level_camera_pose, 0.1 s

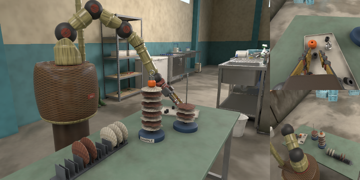R 326 454 1337, 62 71 -33, -46 -1 -89, 30. Base. Camera 490, 0 24 97, 100 2 0
R581613584562571467454499411030 B500500500

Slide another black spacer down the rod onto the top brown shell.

R582614584562571467454499411009
